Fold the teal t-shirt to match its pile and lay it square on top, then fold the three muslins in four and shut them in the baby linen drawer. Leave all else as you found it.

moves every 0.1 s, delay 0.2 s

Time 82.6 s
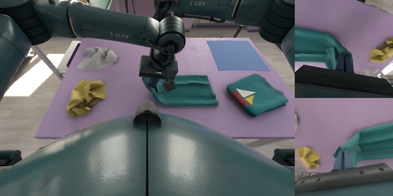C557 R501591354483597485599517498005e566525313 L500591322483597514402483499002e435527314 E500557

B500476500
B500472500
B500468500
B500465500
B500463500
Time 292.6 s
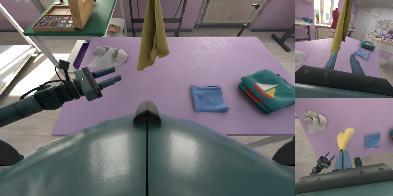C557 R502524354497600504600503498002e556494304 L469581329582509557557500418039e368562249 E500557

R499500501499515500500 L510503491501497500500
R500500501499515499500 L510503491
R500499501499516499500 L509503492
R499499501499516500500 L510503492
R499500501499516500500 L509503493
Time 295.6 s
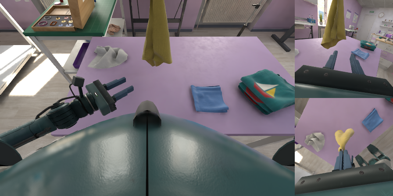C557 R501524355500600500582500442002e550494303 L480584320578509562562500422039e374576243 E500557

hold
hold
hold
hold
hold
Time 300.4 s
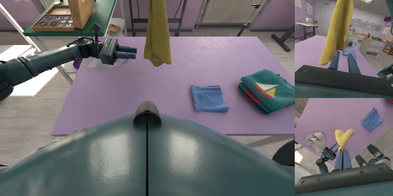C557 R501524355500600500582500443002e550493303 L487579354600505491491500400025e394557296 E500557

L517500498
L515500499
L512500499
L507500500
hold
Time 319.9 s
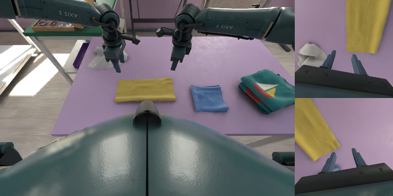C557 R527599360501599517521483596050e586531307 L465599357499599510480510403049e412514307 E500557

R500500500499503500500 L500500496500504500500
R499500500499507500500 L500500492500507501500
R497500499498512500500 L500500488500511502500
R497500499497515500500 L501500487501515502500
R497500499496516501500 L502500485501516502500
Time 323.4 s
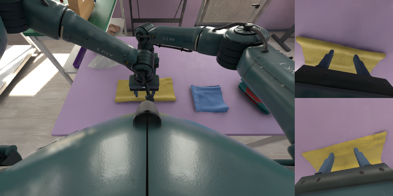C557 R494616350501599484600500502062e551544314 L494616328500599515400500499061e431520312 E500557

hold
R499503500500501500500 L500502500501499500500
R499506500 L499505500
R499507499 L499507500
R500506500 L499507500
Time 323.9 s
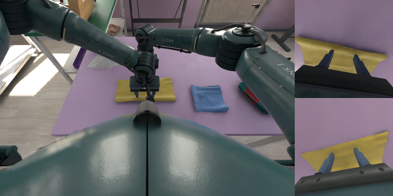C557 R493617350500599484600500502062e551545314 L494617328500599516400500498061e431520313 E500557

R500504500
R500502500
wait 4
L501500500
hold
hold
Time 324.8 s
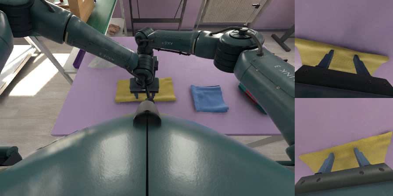C557 R493619350500599484600500501062e550546313 L494619327500599516400500498061e432522313 E500557

hold
R500501500 L500501500
R500503500 L500502500
R500504499 L500503501
R500504499 L500503501
R500504499 L500503500
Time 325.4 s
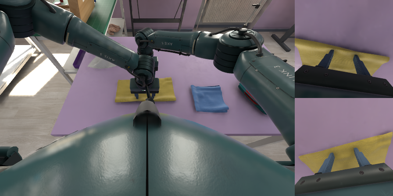C557 R493619350500599484600500501062e550546313 L494619327500599516400500498061e432522313 E500557

R500505500 L500502500
R500505499 L500503501
hold
R500505499500500500495 L500503500500500501495
hold
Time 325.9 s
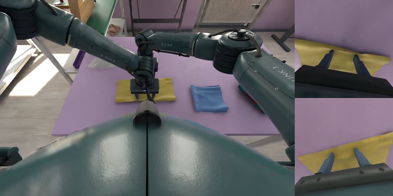C557 R493621350500599485600500501062e550547314 L494620328500599516400500498061e432523313 E500557

R501505500
hold
hold
R501504500 L499504500
R501504500499500500495 L499504500499500500495
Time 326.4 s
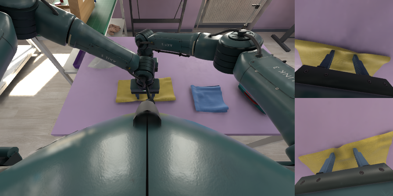C557 R493621350500599485600500501057e550547314 L494620328500599517400500498057e432523314 E500557

hold
L499503500
R500505499 L499503500500500501500
R500505499500500500494 L499504500500500501494
hold
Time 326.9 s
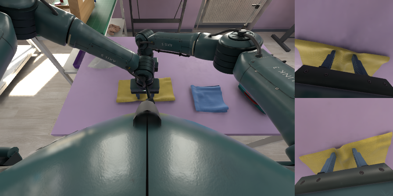C557 R493621350500599485600500501052e550547314 L494620328500599516400500498052e432523313 E500557

R501504500
hold
R500505500499500500495 L499503500500500500495
hold
R500504499 L499504500
hold
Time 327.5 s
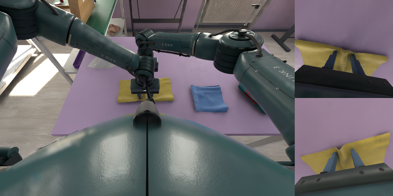C557 R493621350500599485600500501041e550547314 L494620328500599516400500498041e432523313 E500557

R500505499500500500495 L499504500500500501495
hold
L499503500
L499503500499500500500
R501504500499500500495 L499504500499500500495
hold
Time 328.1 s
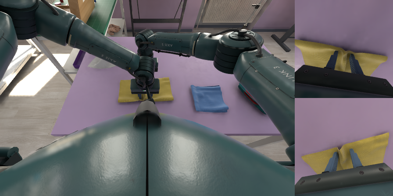C557 R493621350500599486600500501036e550547314 L494620328500599517400500498036e433523313 E500557

R500505499
hold
R500505499499500500495 L499504500500500501495
hold
hold
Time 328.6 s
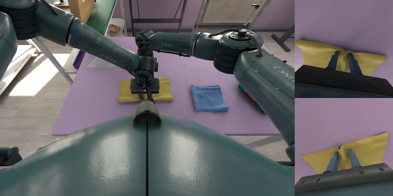C557 R493621350500599485600500501031e550547314 L494620328500599516400500498031e432523313 E500557

hold
R500504500500500500494 L499503500500500500495
hold
R501505500 L499504500
hold
R501505500499500500495 L499504500499500501494
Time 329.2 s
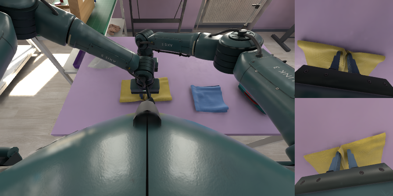C557 R493621350500599485600500501021e550547314 L494620328500599517400500498022e432523313 E500557

hold
R500505499
L499504500500500500500
R500505499500500500492 L499504500500500500492
R500505499500500500492 L499504500500500500492
R501505500
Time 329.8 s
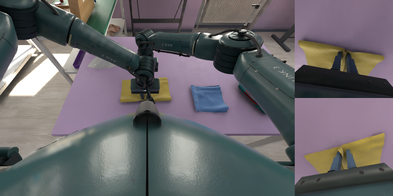C557 R493621350500599485600500501016e550547314 L494620328500599516400500498016e432523314 E500557

R501505500499500499495 L499504500500500500495
hold
hold
L499504500499500501500
hold
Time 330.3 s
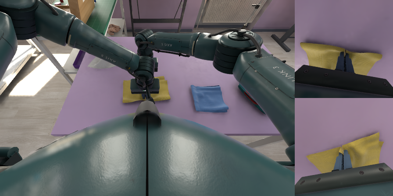C557 R493621350500599485600500501003e550547314 L494620328500599517400500498003e432523314 E500557

hold
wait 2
R502499500499500500500 L498498499
R503493499 L498493499
R503487499 L500487499499501500500
R503483499 L503483499
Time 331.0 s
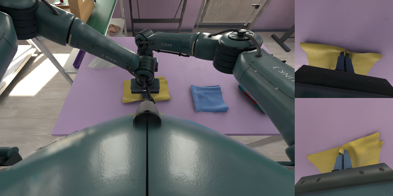C557 R493620350500599485600500501003e550547313 L494620328499599516400500498002e432523313 E500557

R505481499 L504481498
R506480498 L506481498
R508479496 L508479496
R510478495 L510478495
R513477494 L513477494
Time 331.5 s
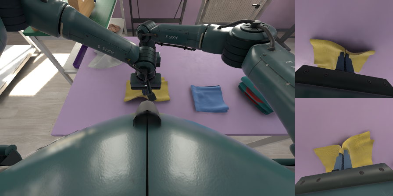C557 R496612349500599484600500501003e555542314 L495612327499599515400500499002e431518312 E500557

R516478493 L516479493
R519478492 L519478492
R521479490 L522479491
R524480489 L524480490
R526482488 L527482488e521490497
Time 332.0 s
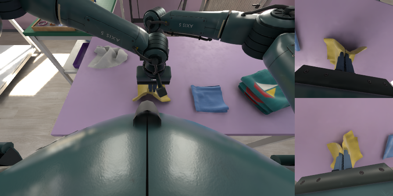C557 R503600346500599485600500501003e565535313 L503600324499599515400500499002e435512311 E500557

R529484488499501498500 L529484488500500498500e521490496
R530485487499501496500 L530485487500500496500e517494497
R530488486500500495500 L530488487500500494500e515496497
R530490486500500495500 L529490487500500494500e516497497
R530492486499500495500 L530492487500500495500e518499497
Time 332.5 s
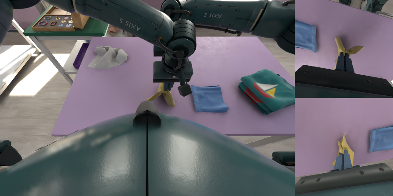C557 R517591340503599484600497500003e580530310 L517591318502599515400502499002e445508309 E500557

R529493487499500495500 L529493487500501495500e517502498
R527496488500500494500 L527495488501501494500
R524497489500500494500 L524497489501500494500
R521498490500500495500 L522499490500500495500
R520499491500500495500 L520499491500500495500
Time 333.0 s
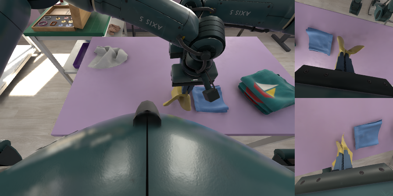C557 R532587333512598484599488501003e591526304 L532587311512598516401512500002e454507308 E500557

R517501492500500494500 L517500492500500494500
R513501493500500494500 L514500493500500494500
R511501494500501495500 L510501494500500495500
R508501496500501495500 L508501496500500495500
R505501497 L505501497
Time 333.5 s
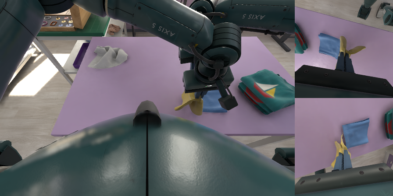C557 R541587328520597485598480501003e596525301 L541586306520597516402521499002e459509307 E500557

R501500499
hold
hold
hold
hold
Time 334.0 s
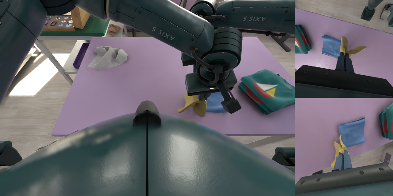C557 R544587327525595484597474500003e596524301 L544587305525595516403526499002e459509307 E500557

hold
hold
hold
hold
hold
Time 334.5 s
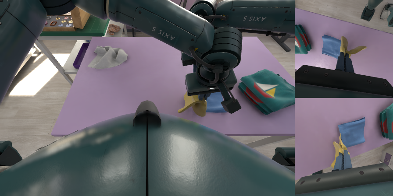C557 R544587327525596484597474500003e596524301 L544587305525595516403526499002e459509307 E500557

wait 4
R494499500500499502500 L495500501500500502500
R488498501500499505500 L490500501500501505500
R483497501499500506500 L484499501500501506500
R481497501499500507500 L482498501500500507500
R478497501500500507500 L479497501500500507500
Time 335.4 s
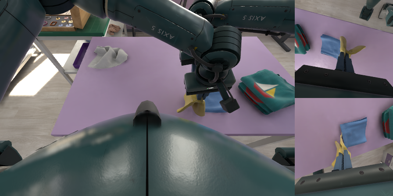C557 R542586327522596485597478501003e596525301 L542587305522596516403523500002e458509307 E500557

R476498501501500507500 L476497501500500507500
R473498501500500506500 L473498501500500506500
R470498501500500507500 L470498500500500507500
R468498501500500507500e485499508 L469498500500500507500
R467498501500500507500 L468498500499500507500
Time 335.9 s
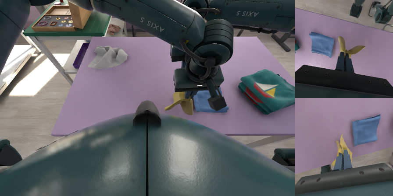C557 R530585327511598484599489501003e592526304 L530585306511598516401511500002e453506308 E500557

R466499501500500506500 L466499501499500506500
R465500501500500506500 L464500501500500507500e481490497
R465499501500500507500 L464500500500500507500
R465499500500500507500 L465499500500500507500
R466500500500500507500 L466500500500499507500
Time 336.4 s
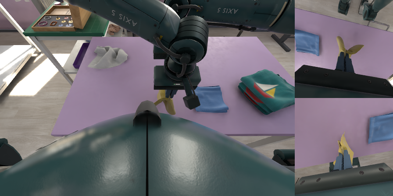C557 R513585328500599484600500501003e583526308 L513585306500599515400499500002e444502307 E500557

R467501500500500507500 L467501500500500507500
R469501500501500507500 L470501500500500507500
R472501500501500507500 L472501500500500507500
R475502500500500507500 L475502500500500506500
R478502501500500507500 L478502500500500506500
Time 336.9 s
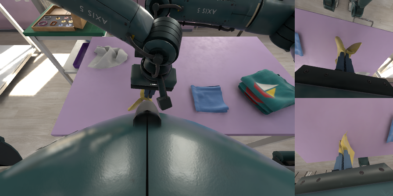C557 R495584328488598484599513501003e573529312 L496585306488598516401487500002e434499306 E500557

R480502501500500506500 L480502500500500507500
R483502500500500506500 L483502499499500507500e501494497
R486502500500500507500 L486502500499500507500e504496498
R489502500500500507500 L489502500500500507500
R491502500500500507500 L491502500500500507500
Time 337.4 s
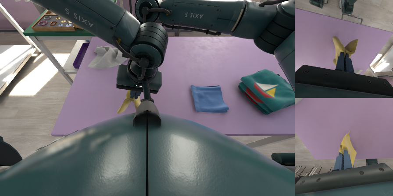C557 R485585328478596484597523501003e568532313 L485586306478596516403477500002e431497305 E500557

R494502500500500506500 L493502500500500506500
R497501500500500504500 L496501500500500504500
hold
R499500500
hold
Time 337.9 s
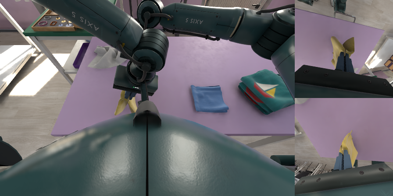C557 R480586328467593484594534501003e569536313 L480587306466593515406466500002e433497305 E500557

R500500500
hold
hold
hold
hold
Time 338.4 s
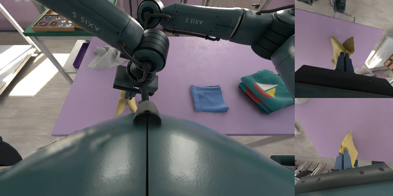C557 R480586328467593484594534501003e569536313 L480587306466593515406466500002e433497305 E500557

hold
hold
hold
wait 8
R501504500501501502500 L502504500500499501500
R502508500501501503500 L503507500501499503500
